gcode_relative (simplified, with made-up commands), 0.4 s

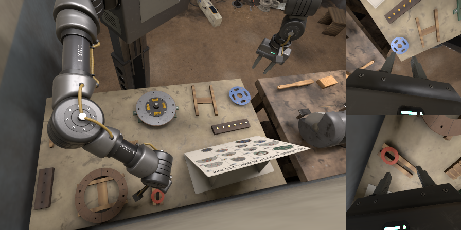R 545 -424 86, -1 0 -100, -98 -20 1, 68. L 550 199 309, 0 0 -100, -97 -22 0, 43. Base. Camera 604 -491 878, -25 38 -89, 72 69 9

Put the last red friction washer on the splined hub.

T1 G91 G1 X-2.8 Y2.8 Z-5.8 A-0.1 B-0.2 C-22.2 S68.0
